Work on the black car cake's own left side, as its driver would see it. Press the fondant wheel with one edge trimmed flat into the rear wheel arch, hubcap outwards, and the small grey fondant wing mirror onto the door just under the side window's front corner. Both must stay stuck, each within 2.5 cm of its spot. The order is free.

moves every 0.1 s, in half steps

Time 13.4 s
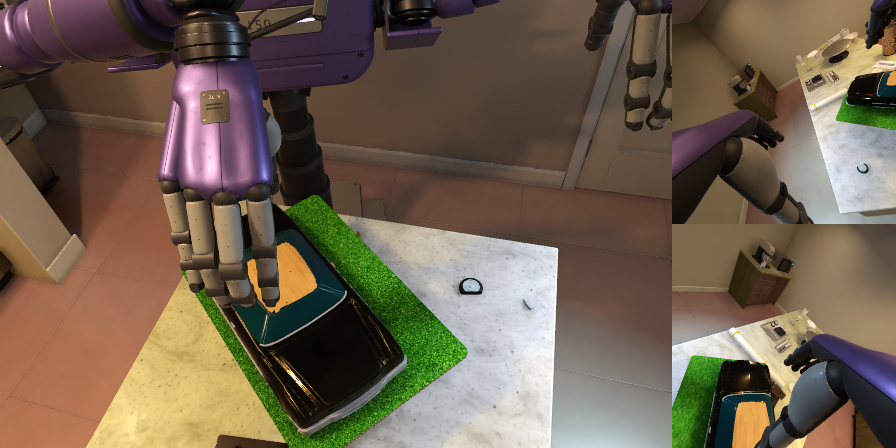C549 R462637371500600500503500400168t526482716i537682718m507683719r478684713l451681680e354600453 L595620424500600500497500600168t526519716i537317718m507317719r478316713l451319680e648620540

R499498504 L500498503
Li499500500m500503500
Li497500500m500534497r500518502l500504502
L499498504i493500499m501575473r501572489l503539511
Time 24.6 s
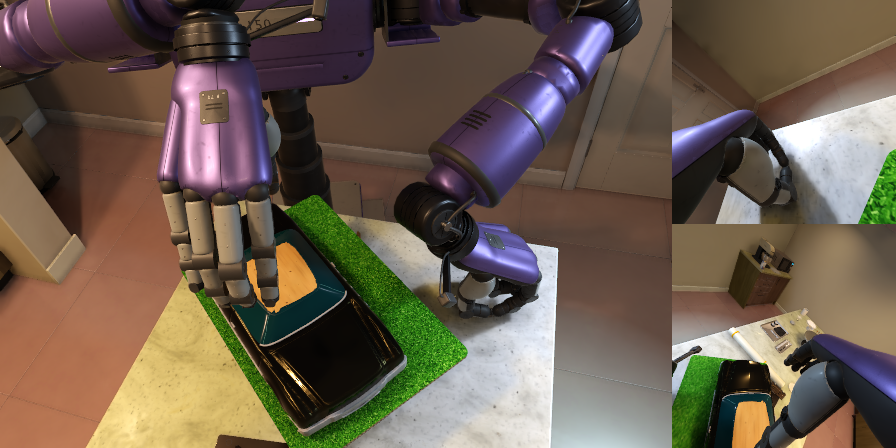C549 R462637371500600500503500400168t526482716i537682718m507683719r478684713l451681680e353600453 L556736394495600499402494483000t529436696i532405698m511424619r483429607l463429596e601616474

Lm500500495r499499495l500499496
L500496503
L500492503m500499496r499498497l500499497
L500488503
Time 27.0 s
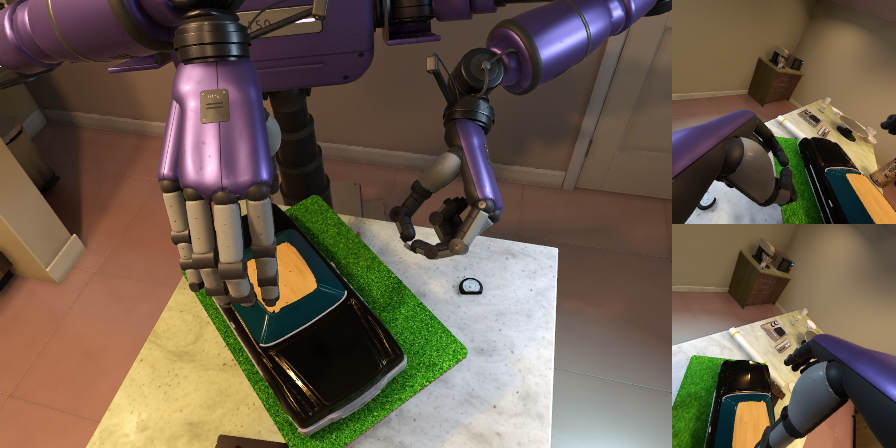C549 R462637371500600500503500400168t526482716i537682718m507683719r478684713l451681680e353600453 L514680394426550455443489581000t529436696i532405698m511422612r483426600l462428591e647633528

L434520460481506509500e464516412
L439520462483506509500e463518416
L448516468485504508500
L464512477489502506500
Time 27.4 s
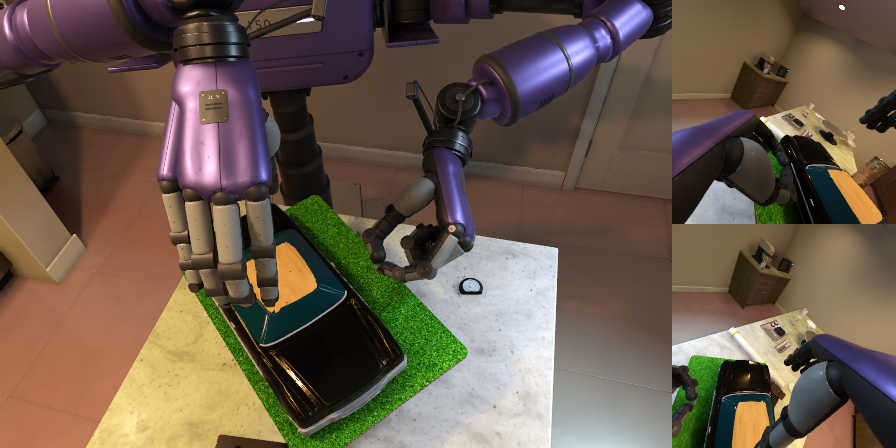C549 R462637371500600500503500400168t526482716i537682718m507683719r478684713l451681680e353600453 L501683385422542453447497585000t529436696i532405698m511422612r483426600l462428591e642637514

L477510487493500504500e477530454
L491504495e483522468
L497504500e491516478
Le492508482
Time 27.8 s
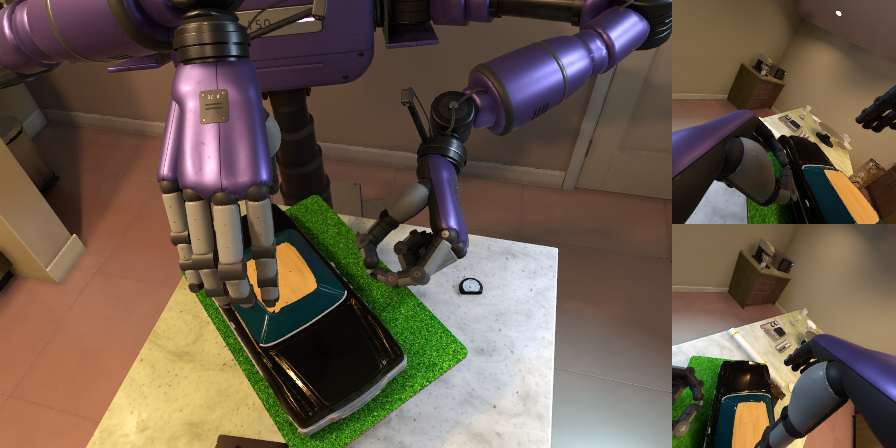C549 R462637370500600500503500400168t526482716i537682718m507683719r478684713l451681680e353600453 L499683384422539452447498585000t529436696i532405698m511422612r483426600l462428591e640641511

hold
hold
L497502497
L494502497e488516475
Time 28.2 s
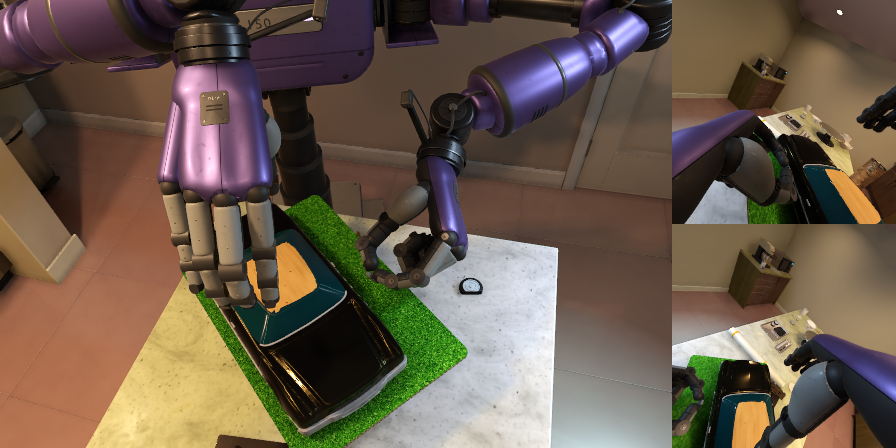C549 R462637370500600500503500400168t526482716i537682718m507683719r478684713l451681680e353600453 L498684383421539452447498585000t529436696i532405698m511422612r483426600l462428591e640641510

L487504496e481522468
L484506493499498501500e480522462
L484512491e477528463
Re512514492 L483504489e479526464
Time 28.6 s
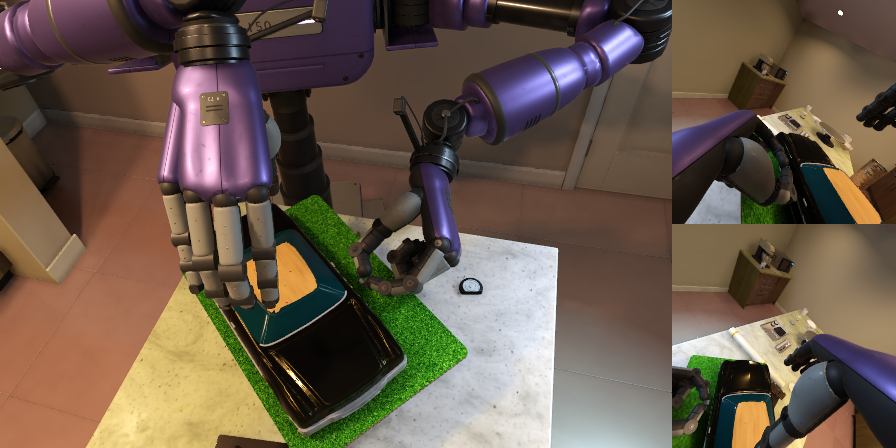C549 R462638370500600500503500400168t526481716i537682718m507683719r478684713l451681680e353600453 L495686381422539451446498584000t529436696i532405698m511422612r483426600l462428591e638645506

L484506493e479526467
L490502496e482522472
L491506497e486522476
L490506496e486524476
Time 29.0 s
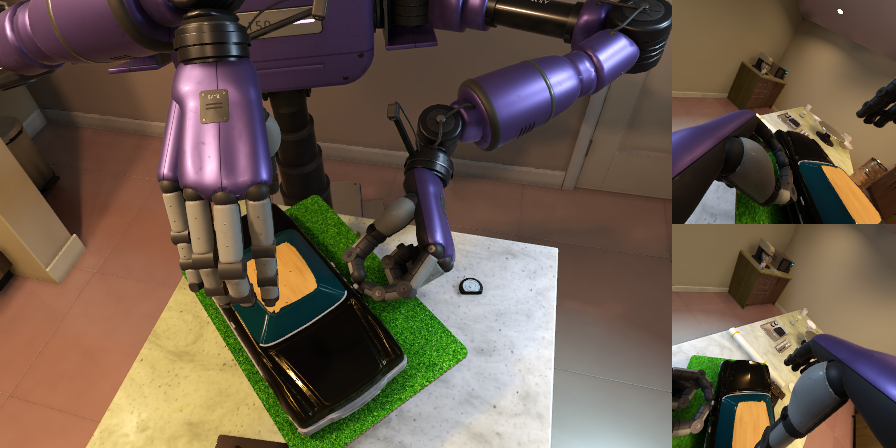C549 R462638370500600500503500400168t526481716i537682718m507683719r478684713l451681680e353601453 L493688380422539452446498584000t529436696i532405698m511422612r483426600l462428591e637649503

L491502497e487524479
L493496499e484524479
L494498503e487526482
L496504502e488526483
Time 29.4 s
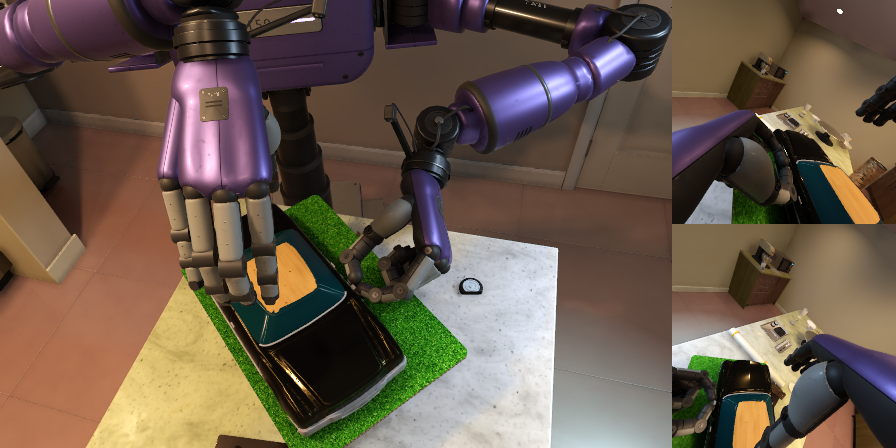C549 R462637371500600500503500400168t526481716i537682718m507683719r478684713l451681680e354600453 L491688379422539451446498584000t528436696i532405698m511422612r483426600l462428591e636653502

hold
hold
hold
hold
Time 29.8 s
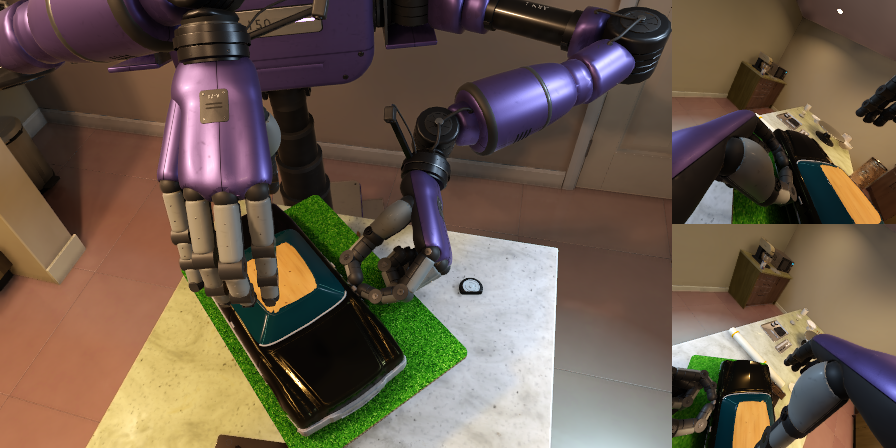C549 R462637371500600500503500400168t526481716i537682718m507683719r478684713l451681680e353600453 L491688379422539451446498584000t528436696i532405698m511422612r483426600l462428591e636654502

Lt501497499i500503499
Lt500499500i500501500
Lt500501500i500499500
Lt500502500i500498500
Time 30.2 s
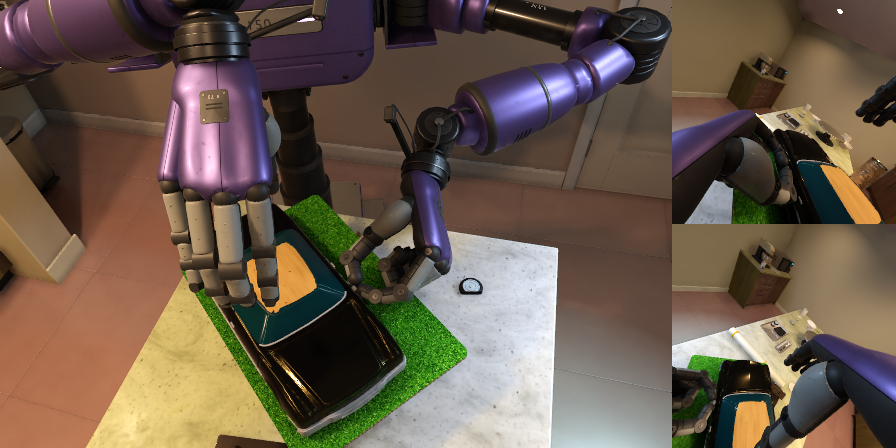C549 R462637371500600500503500400168t526481716i537682718m507683719r478684713l451681680e353600453 L491688379422539451446498584000t528436696i532404698m511422612r483426600l462428591e636654502

Lt500504500i500496500
Lt500505500i499495500
Lt501505500i499492500m500499505r500502507l501503505
Lt501502500i499493500m500502512r500502508l501504507
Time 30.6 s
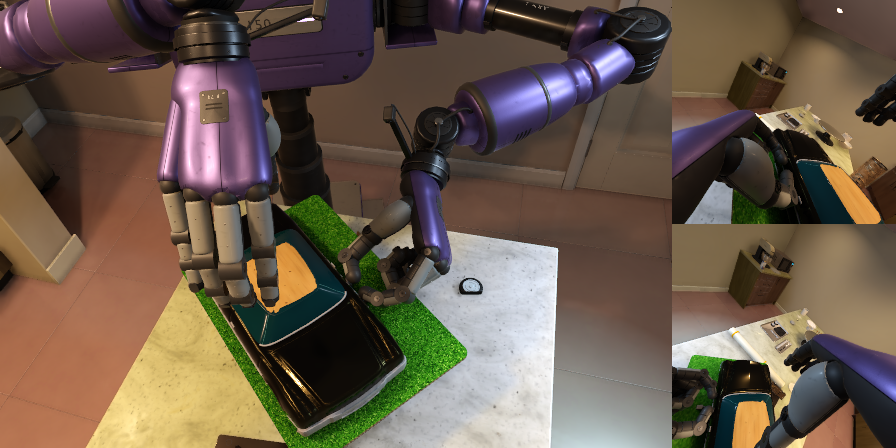C549 R462637371500600500503500400168t526481716i537682718m507683719r478684713l451681680e353600453 L491688379422539451446498584005t529441696i531397698m511422615r483428604l462430594e636654502

Li499494500m500504509r500501505l501505509
Lm500502507r500501503l501503509
L500500500499500501500i499498500m500500504r500500503l500501509
Li499499500m499498506r499499505l501499508
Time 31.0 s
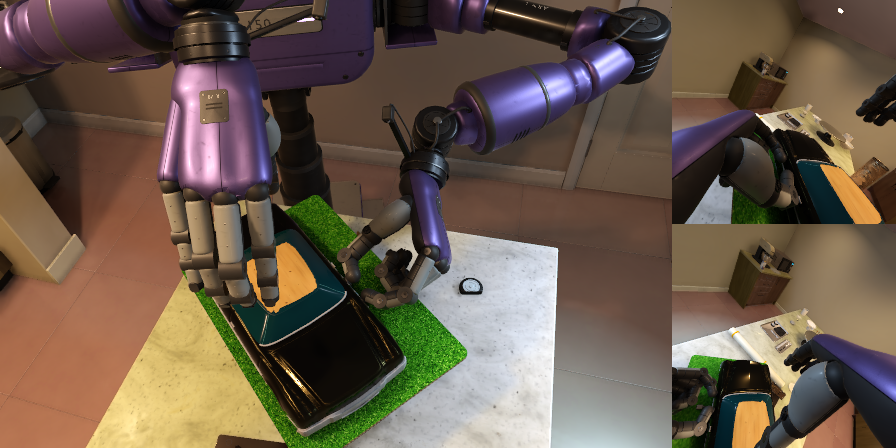C549 R462637371500600500503500400168t526481716i537682718m507683719r478684713l451681680e353600453 L491688379423540451446498584006t529441696i530393698m512425625r483428610l463434604e635654501

Li499501500m499500504r500500504l500497507
Li500502500m499499504r500500503l501497506
Li500503500r500501502
Lm500499502r500501502
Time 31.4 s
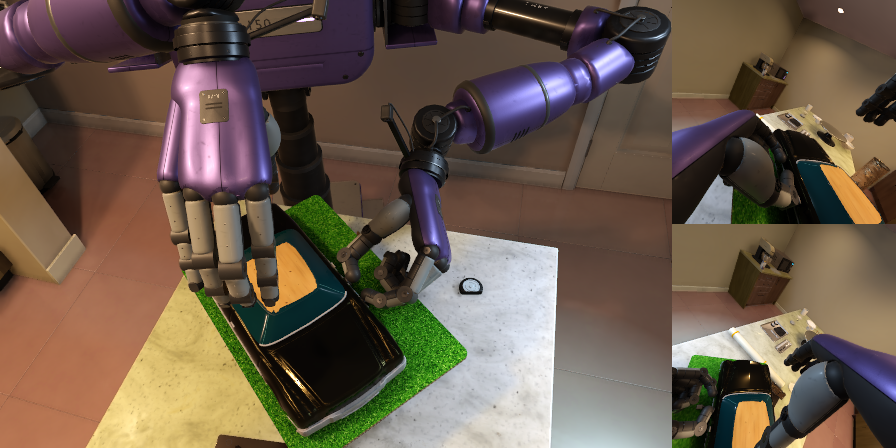C549 R462637371500600500503500400168t526481716i537682718m507683719r478684713l451681680e353600453 L491688379423540451446498584006t529441696i530393699m511424629r483428615l464432610e635654501

L501500501i500503499
L504500504i500503499l500499501
L510498507i501502499l500499500
L515494511i501501500m499499501
